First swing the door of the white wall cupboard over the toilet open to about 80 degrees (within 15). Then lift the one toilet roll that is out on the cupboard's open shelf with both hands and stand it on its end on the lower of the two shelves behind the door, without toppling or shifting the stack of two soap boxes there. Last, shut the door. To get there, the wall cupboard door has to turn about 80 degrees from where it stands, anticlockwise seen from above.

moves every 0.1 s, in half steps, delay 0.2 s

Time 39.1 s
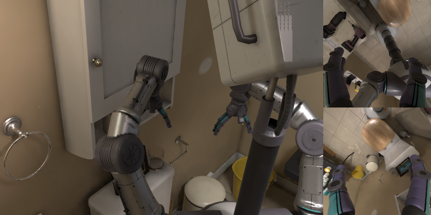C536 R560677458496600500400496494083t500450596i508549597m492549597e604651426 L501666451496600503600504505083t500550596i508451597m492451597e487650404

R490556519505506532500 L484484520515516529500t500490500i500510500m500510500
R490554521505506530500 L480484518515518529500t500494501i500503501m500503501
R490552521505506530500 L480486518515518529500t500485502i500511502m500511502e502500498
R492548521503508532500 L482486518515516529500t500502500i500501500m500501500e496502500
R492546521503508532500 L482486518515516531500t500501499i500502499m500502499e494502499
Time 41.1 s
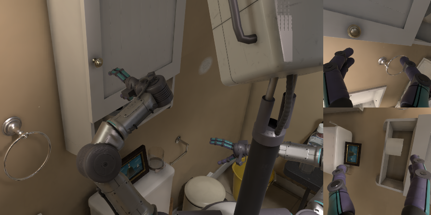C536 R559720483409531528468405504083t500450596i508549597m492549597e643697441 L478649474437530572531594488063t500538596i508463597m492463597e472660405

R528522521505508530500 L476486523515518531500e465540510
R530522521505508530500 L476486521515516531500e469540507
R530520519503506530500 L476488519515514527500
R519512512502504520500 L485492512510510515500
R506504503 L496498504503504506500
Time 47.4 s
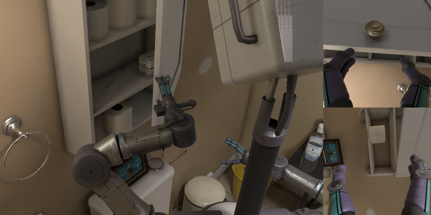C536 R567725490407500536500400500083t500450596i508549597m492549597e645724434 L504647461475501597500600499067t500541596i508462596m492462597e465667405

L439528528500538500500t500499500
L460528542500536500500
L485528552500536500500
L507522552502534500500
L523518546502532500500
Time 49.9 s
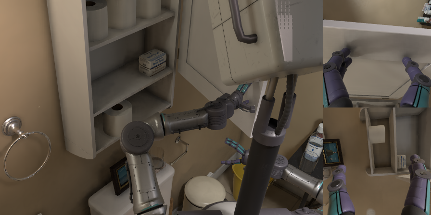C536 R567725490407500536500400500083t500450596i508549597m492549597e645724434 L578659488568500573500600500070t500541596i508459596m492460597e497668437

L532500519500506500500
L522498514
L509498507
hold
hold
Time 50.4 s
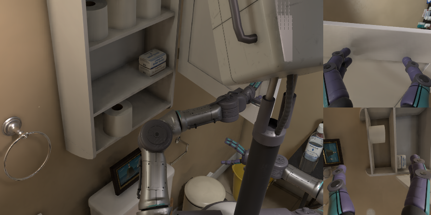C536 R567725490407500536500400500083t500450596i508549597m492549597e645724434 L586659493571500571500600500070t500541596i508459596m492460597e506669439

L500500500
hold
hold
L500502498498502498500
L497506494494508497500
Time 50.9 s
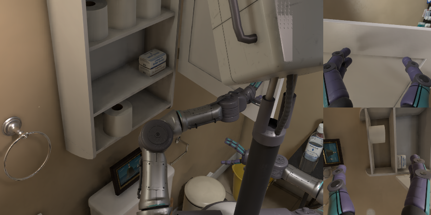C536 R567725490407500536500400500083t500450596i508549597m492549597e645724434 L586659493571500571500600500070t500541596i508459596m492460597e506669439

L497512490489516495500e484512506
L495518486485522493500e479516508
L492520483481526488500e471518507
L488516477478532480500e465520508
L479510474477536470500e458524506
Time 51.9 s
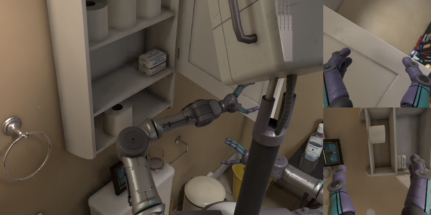C536 R567725490407500536500400500083t500450596i508549597m492549597e645724434 L571660485588469535544581461070t500541596i508459596m492460597e488680441

L370484546474476424500
L355506559468462427500
L346532562463448433500e451538477
L341558559458440444500e455538474
L344582548453436457500e459534472
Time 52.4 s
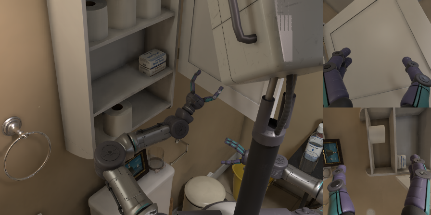C536 R567725490407500536500400500083t500450596i508549597m492549597e645724434 L532661499535439571594521472070t500541596i508460596m492460597e473691436

L354598531448436467500e463532472
L373604513447442475500e469528473
L391604497448448483500e475522474
L412594487451456489500e479514476
L432578481459466492500e484510480
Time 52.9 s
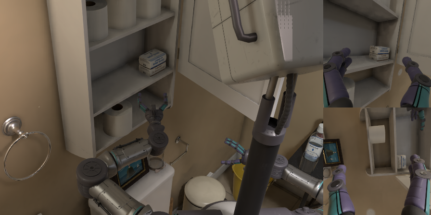C536 R567725490407500536500400500083t500450596i508549597m492549597e645724434 L495690504475479595597496524070t500541596i508460596m492460597e464700428

L452558481469476495500e488508485
L470538485480484498500e493504491
L487516493490492499500e498506498
L498502498e500502500
L500500500
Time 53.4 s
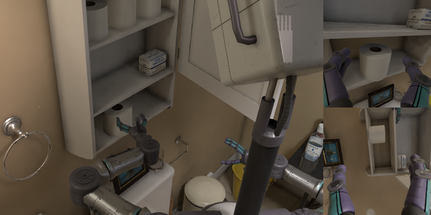C536 R567725490407500536500400500083t500450596i508549597m492549597e645724434 L485701501459500591591500541070t500541596i508460596m492460597e461702425

hold
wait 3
Lt500505499i500494499m500494499
Lt500517495i500483495m500483495
Lt500526488i500475489m500476490
Lt500526484i500476487m500473484
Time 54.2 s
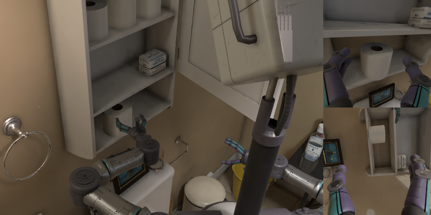C536 R567725490407500536500400500083t500450596i508549597m492549597e645724434 L485701501459500591591500541075t500544596i508457596m492457596e461702425

Lt500517486i500482488
Li500490491
hold
hold
L497516508t500501500i500500499m500501501
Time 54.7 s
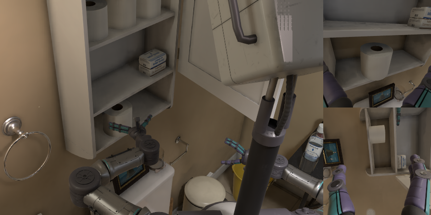C536 R567725490407500536500400500083t500450596i508549597m492549597e645724434 L485701501459500591591500541083t500570582i508428581m492428581e461702425

L492534517t500496503i500503502m500505504
L490540519t500493506i500506504m500508506
L492536519t500490508i500508506m500510508
L495522511t500492506i500505503m500510507
Lt500493505i500502501m500505504
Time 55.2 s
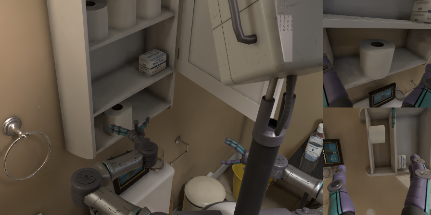C536 R567725490407500536500400500083t500450596i508549597m492549597e645724434 L483708504459500591591500541083t500565586i508435588m492435586e462705426

Lt500499500i500490491m500505503
Lt500498501i500487488m500504502
Lt500492504i500492493m500506503
Lt500500501i500493493m500501501
Lt500500501i500499498
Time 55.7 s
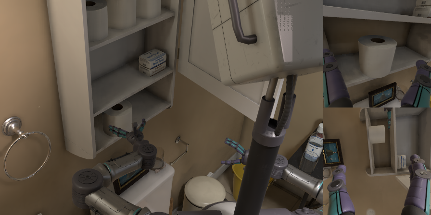C536 R567725490407500536500400500083t500450596i508549597m492549597e645724434 L483710505459500591591500541083t500558591i508434586m492443592e462705426

Lt500502499i500502501m500499500
Li500506504
Rt500498499i500503499m500503499 Li500505503
Rt500490495i500510495m500510495 Li500502501
Rt500483489i500518489m500518489 Lt500498501i500494495m500502501
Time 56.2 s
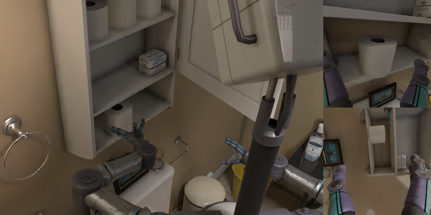C536 R567725490407500536500400500083t500450596i508549597m492549597e645724434 L483710505459500591591500541083t500557592i508438590m492444593e462705426

Rt500480485i500520485m500520485 Lt500485506i500495496m500512505
Rt500485487i500516487m500516487 Lt500472508i500504502m500522507
Lt500466505i500512506m500526506
Lt500473501i500515506m500521503
Lt500484499i500515504m500513501
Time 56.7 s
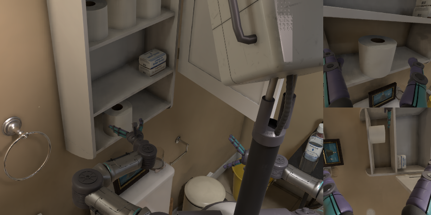C536 R567725490407500536500400500083t500429581i508570583m492570583e645724434 L483710505459500591591500541078t500539599i508442593m492457598e462705426

Lt500493500i500521503
Lt500529497i500497498m500480497
Lt500534496i500489497m500475496
Lt500532493i500482494m500474493
Lt500518493i500487495
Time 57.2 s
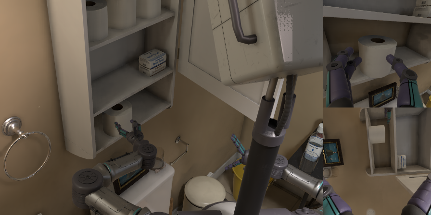C536 R567725490407500536500400500083t500427579i508573580m492573580e645724434 L483710505459500591591500541058t500531600i508460599m492465600e462705426

Lt500509495i500493496
Lm500496498
Lt500502499
Lm500499499
hold
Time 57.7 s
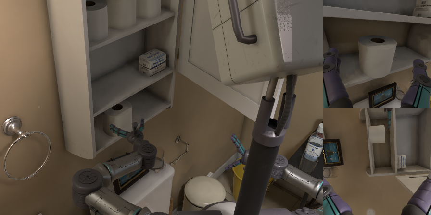C536 R567725490407500536500400500083t500427579i508573580m492573580e645724434 L483710505459500591591500541083t500557592i508445593m492444593e462705426

hold
R465498508 L488526523500504500500t500501499i500498499m500498499
R429498515 L478550544500506500500t500504497i500495497m500495497
R417500519 L473550555500506500500t500505496i500494496m500494496
R417500519 L474540557500506500500
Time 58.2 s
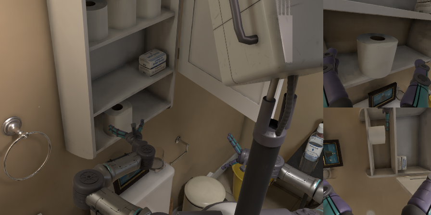C536 R560725492407500535500400500083t500427579i508573580m492573580e641724439 L481716510461500592592500539083t500558591i508443592m492442592e463707428

R419498516 L476528557
R419498516 L477518555m500499499
R419498516 L483508546
R419498516 L488502535
R419498516 L491500525
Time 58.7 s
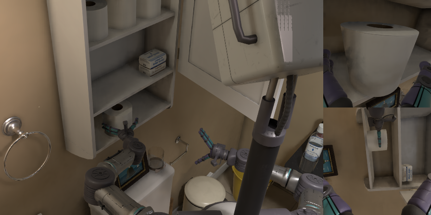C536 R537725497406500535500400500083t500427579i508573580m492573580e623724450 L474723525464500593593500536083t500562588i508438589m492438589e470710435

R419500516 L492498519
R419500516 L493498515
R425498516 L495498513
R455498511 L497500510
L497500506
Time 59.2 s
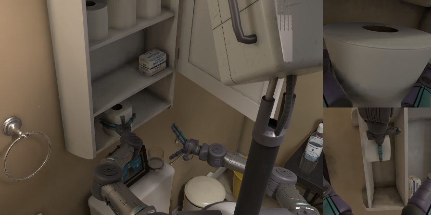C536 R515725502406500535500400500083t500427579i508573580m492573580e600723454 L472723531464500593593500536083t500562588i508438589m492438589e474710438

L500498504
hold
hold
hold
Lt500497503i500503503m500503503
Lt500495504i500505504m500505504
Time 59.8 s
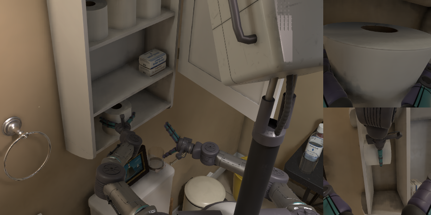C536 R513725502407500536500400500083t500427579i508573580m492573580e598723454 L472723532464500593593500536083t500562588i508438589m492438589e475711439

Lt500500501
Lt500496502i500505502m500505502
Lt500496502i500504502m500504502
Lt500487506i500511505m500511505
Li500510505
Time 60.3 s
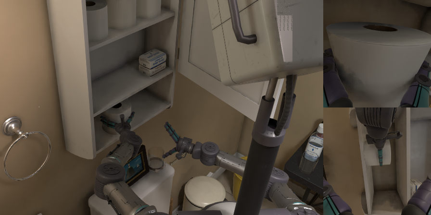C536 R513725502407500536500400500083t500427579i508573580m492573580e598723454 L472723532464500593593500536083t500558591i508444592m492444592e475711439

Lm500510505
Li500509504
Lt500493504i500507503m500507503
Lt500495503i500505502m500505502
Lt500488506i500510504m500510504
Lt500486506i500511504m500512504
Lt500485506i500512505m500513505
Lt500485506i500513505m500513505
Lt500484506i500514505m500514505
Lt500483506i500515505m500515505
hold
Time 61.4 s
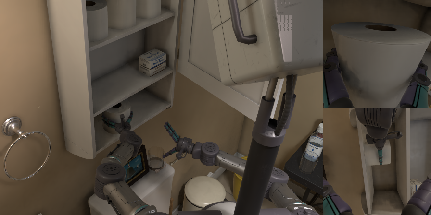C536 R513725502407500536500400500083t500427579i508573580m492573580e598723454 L472723532464500593593500536083t500554594i508449596m492449596e475711439

Lt500481506i500516504m500516504
Lt500480506i500517504m500517504
Lt500477506i500520505m500520505
Lt500476506i500521505m500521505
Rt500503503i500497503m500497503 L502500496500502500500t500475506i500522505m500522505
R498500500t500504505i500497504m500497504 L505500491500504500500t500474506i500522505m500522505
R494500503500504500500t500501501i500499501m500499501 L513500487500508500500t500473505i500523504m500523504
R489500507500506500500t500501501i500499501m500499501 L520500480500512500500t500472505i500524504m500524504
R483498512500508500500t500507507i500493507m500493507 L527500471500518500500t500471505i500525504m500525504
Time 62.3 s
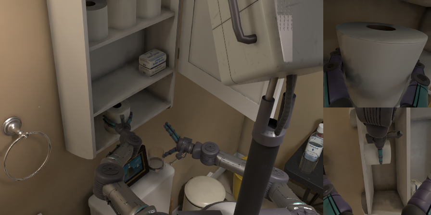C536 R513725502407500536500400500083t500430582i508571582m492571582e597723454 L473723531466500594594500534083t500551595i508452597m492452597e473710438

R480498516500512500500t500499499i500502498m500502498 L533500464500522500500t500470505i500526504m500526504e467504469
R474500519500516500500t500500499i500503497m500503497 L536500462500522500500
R470500521500516500500t500506505i500498502m500498502 L538500462500522500500t500472504
R472500523500516500500t500518512i500489509m500489509 L535500464500522500500
R474500523500516500500t500498498i500502498m500502498 L531500467500520500500
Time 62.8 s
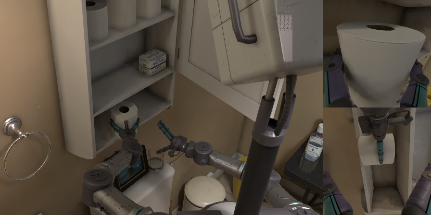C536 R507725507411500546500400500083t500432583i508570583m492570583e587722453 L481723522483500599599500517083t500549596i508453597m492453597e465710430

R476498519502514500500t500493494 L527500473500516500500
R479498514502512500500t500493494i500501498m500501498 L520500478500514500500
R487502509500508500500t500496496i500501499m500501499 L514500484500510500500
R492502505498504500500t500497497i500501499m500501499 L511498491500506500500
R494500503 L508498495t500474504i500526503m500526503
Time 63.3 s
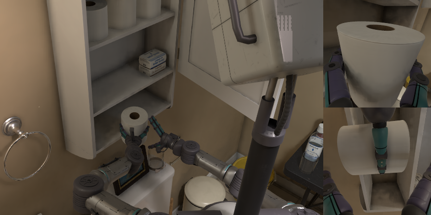C536 R500725512418500557500400500083t500433585i508568585m492568585e574721448 L489723515500500600600500500083t500549596i508453598m492453598e461710425

R498498502500502500500
hold
hold
R500500498 Lt500475504i500525503m500525503
hold
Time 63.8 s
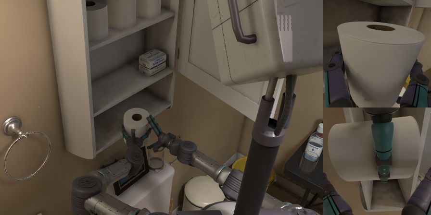C536 R499725513419500559500400500083t500430582i508570583m492570583e571719446 L490723514501500600600500499083t500549596i508454598m492454598e461710425

hold
Rt500502502i500499501m500499501 Lt500476504i500524503m500524503
Rt500505504i500495503m500495503
Rt500508507i500492506m500492506 Lt500477504i500523503m500523503
Rt500509507i500490507m500490507
Rt500509506i500490507m500490507 Lm500522503
Rt500508505i500490506m500490506 Lt500478505i500521504
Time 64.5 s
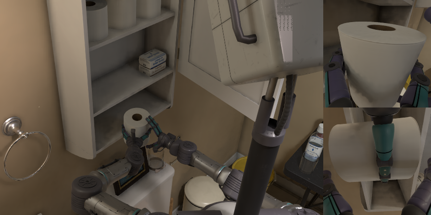C536 R499725513419500559500400500083t500437588i508563588m492563588e571719446 L490723514501500600600500499083t500550595i508454598m492454598e461710425

Rt500508505i500490506m500490506 Lt500480505m500521504
Ri500494503m500494503 Li500520504m500520504
Rt500501500i500499500m500499500 Li500520503
Rt500513505i500490503m500491503 Lt500476505i500524503m500523503
Rt500527508i500479506m500480506 Lt500473505i500526503m500525503
Rt500537506i500470506m500470506 Lt500469505i500529502m500529502
Rt500536506i500472506
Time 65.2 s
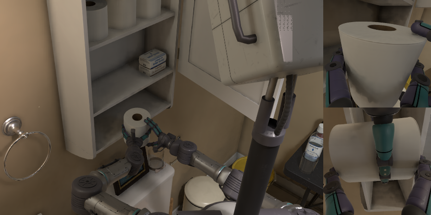C536 R499726513419500559500400500083t500445592i508553594m492553594e571719446 L490723514501500600600500499083t500551595i508454598m492454598e461710425

Rt500538505i500470506m500469506
Rt500534505i500472506m500474505
Rt500527505i500478506m500479505 Lt500471505i500529502m500529502
Rt500517505i500486504m500486504
R506492497t500509503i500492503m500493503 L507496493
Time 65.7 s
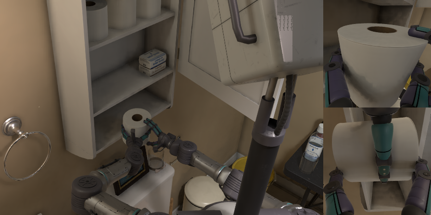C536 R499725513419500558500400500083t500449595i508549596m492549596e571719447 L490723514501500600600500499083t500551595i508454598m492453597e461710425

R515490488t500506502i500495502m500496502 L517492486
R520482482t500505502i500497502m500498501 L522482482
R522466480t500504502i500498501m500498501 L524464477t500473505i500526502m500527502
R518444482t500506503 L518442482
R511424489t500513505i500491503m500491503 L513420489t500475505i500525502m500525502
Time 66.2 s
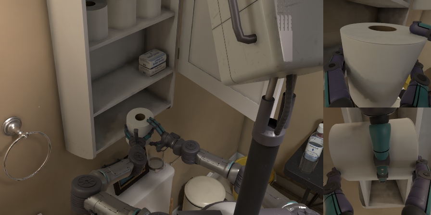C536 R503721510419500559500400500083t500445593i508552595m492552595e584718453 L494719511501500600600500499083t500550595i508455598m492455598e460708424

R505408493t500523507i500483505m500483505 L507406493t500476505i500524502
R504400496t500530507i500476506m500476506 L504400496m500524503
R500400498t500531507i500475506m500475506 L502400498t500477505i500523503
R498404502t500533507i500474505m500473505 L500404500m500523503e506462499
R494418505t500527507i500479505m500478505 L496416502
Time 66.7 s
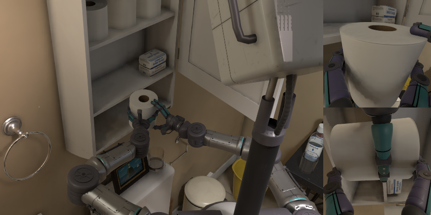C536 R505696508419500559500400500083t500447594i508550596m492550596e588695455 L495694509501500600600500499083t500551595i508455598m492454598e460695423

R489438509t500519506i500486504m500485504 L491434507t500476505i500525503m500526503
R483460514t500513505i500490504m500492503 L487456511t500475506i500527503m500527503
R480484516t500510504i500491503m500494502 L484480516t500473505i500528502m500529502
R480498516t500509503i500492503m500496501 L483496514
R483504514i500490503m500494502 L487502511t500473505i500528502m500529502
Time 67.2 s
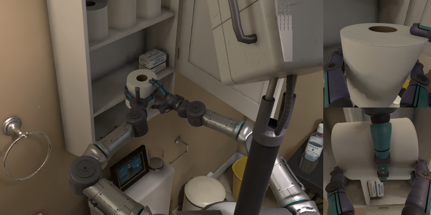C536 R502682511419500559500400500083t500447595i508551595m492549596e578685449 L492680512501500600600500499083t500550595i508454598m492454598e462689423

R491504507t500516506i500485505m500489504 L493502507
R496502500t500524507i500479506m500482505 Lt500474505i500526503m500527503
Rt500519506i500485504m500486504 Lt500475505
Rt500518506i500487504m500487504
Rt500517506i500488504
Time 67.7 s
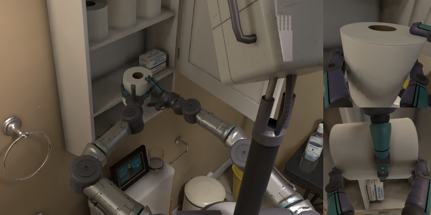C536 R500682513419500559500400500083t500446594i508550596m492551595e571689447 L490680514501500600600500499083t500550596i508455598m492454598e462690424

Rt500508504i500494503m500494503 L500500500
Rt500500501i500500501m500499500 L496500500500498498500t500474504i500527502m500529502
Rt500499500m500500501 L494500503
Ri500499500 L494500503500496500500
R510504495500494500500t500500499i500499500m500500501 L490500505500494500500t500474505i500525502m500526502
R523504486500484500500i500500499m500500499 L483502510500490500500t500475505i500524502m500524502
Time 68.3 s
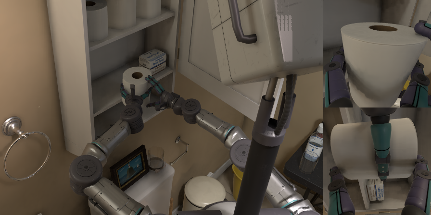C536 R500682513419500558500400500083t500443593i508553595m492553595e571689446 L488680515499500600600500501083t500551595i508456598m492456598e462690424

R534500474500478500500t500496497i500504498m500504497 L472504517500484500500t500476505i500523502
R537498468500478500500t500494496i500508496m500507495 L460504526500476500500t500477505i500522502m500523502
R538498462502478500500t500492494i500510494m500510493 L449504531500470500500
R540502458500480500500t500492493i500510493m500511493 L441504534500468500500i500521502m500522502
R541504454500482500500t500492493i500509493m500510493 L441502534500468500500t500478506m500521503
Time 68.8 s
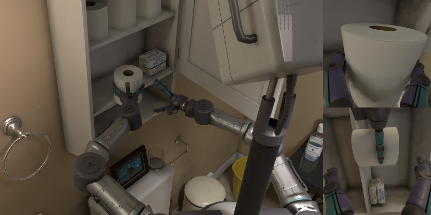C536 R509683504409500541500400500083t500438588i508560591m492560590e591686453 L477681521478500598598500522083t500552595i508456598m492456598e465690428

R541504452500482500500t500495496 L447500532500470500500
R541506450500482500500 L456500527500476500500t500478506i500519503m500520503
R541506450500482500500 L466500520500482500500
R541506452500482500500 L475500515500486500500t500475506i500521502m500521502
R539506452500480500500 L483500510500490500500t500474506i500522502m500523502
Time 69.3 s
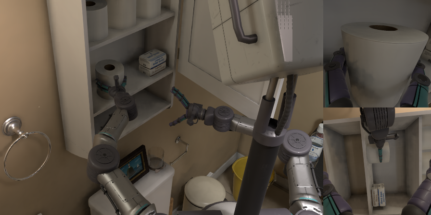C536 R519684492404500527500400500083t500431583i508567585m492568585e610687454 L465681528457500590590500543083t500552594i508456598m492456598e473689435

R530504461500484500500 L490500505500494500500t500472506i500523502m500524502
R514500480
L498500500
hold
hold
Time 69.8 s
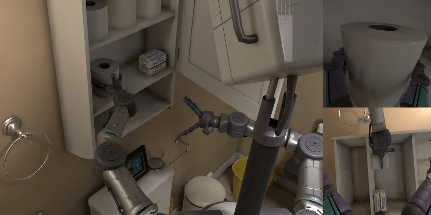C536 R526685484401500517500400500083t500431583i508567585m492568585e618688453 L463681530453500588588500547083t500552595i508456598m492456598e475689437

R535500486500502500500t500501500i500497502m500497502 Lt500487504i500511502m500511502
R570500473500506500500t500504504i500493505m500493505 Lt500501500i500500501m500500501
R581500468500506500500t500507506i500490507m500490507 Li500499500m500499500
R581500466500506500500t500510507i500489507m500489507
R579498466500506500500t500506504i500489507m500490507 Lt500499500i500501500m500501500
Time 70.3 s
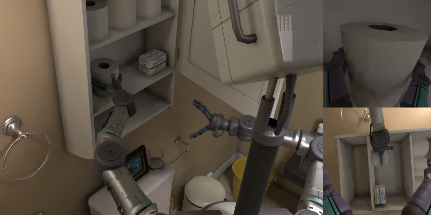C536 R538685480402500520500400500083t500434586i508562589m492562589e630688448 L463681530453500588588500547083t500554594i508454598m492454598e475690437

R579500468500504500500t500504502i500489506m500489506 Lt500499500i500501500m500501500
R579500470500504500500t500504503i500488504m500489504 Lt500503498i500496498m500496498
R580500472500506500500t500507505i500488502m500488502 L502500498t500505496i500490494m500490494
R580500480500506500500t500510505i500490500m500489500 L509498485t500508493i500485490m500485490
R579498490500504500500t500512504i500496500m500490500e541506433 L515494470t500509493i500485490m500485490
